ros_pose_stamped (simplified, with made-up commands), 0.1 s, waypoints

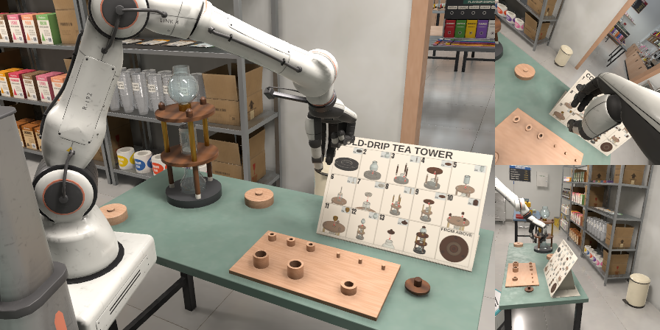R 461 -469 267, 0 0 -100, 98 -20 0, 31, tips 21 40 177, 34 93 178, 9 93 178, -14 57 94, -30 56 85. Camera -640 -561 731, 89 24 -39, 23 -97 -5
pose: {position: {x: 0.4610, y: -0.4694, z: 0.2670}, orientation: {x: -0.775, y: -0.632, z: 0.000, w: 0.001}}
gripper: {position: 0.0313}
thumb: {thumb_x: 0.0214, thumb_y: 0.0403, thumb_z: 0.1767}
index: {index_x: 0.0336, index_y: 0.0927, index_z: 0.1777}
middle: {middle_x: 0.0092, middle_y: 0.0929, middle_z: 0.1777}
ring: {ring_x: -0.0138, ring_y: 0.0572, ring_z: 0.0939}
little: {little_x: -0.0300, little_y: 0.0556, little_z: 0.0847}

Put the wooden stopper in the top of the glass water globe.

pose: {position: {x: 0.4376, y: -0.5088, z: 0.2362}, orientation: {x: -0.768, y: -0.641, z: 0.003, w: 0.001}}
gripper: {position: 0.0316}
thumb: {thumb_x: 0.0215, thumb_y: 0.0399, thumb_z: 0.1768}
index: {index_x: 0.0335, index_y: 0.0925, index_z: 0.1779}
middle: {middle_x: 0.0092, middle_y: 0.0926, middle_z: 0.1778}
ring: {ring_x: -0.0139, ring_y: 0.0569, ring_z: 0.0931}
little: {little_x: -0.0299, little_y: 0.0558, little_z: 0.0840}
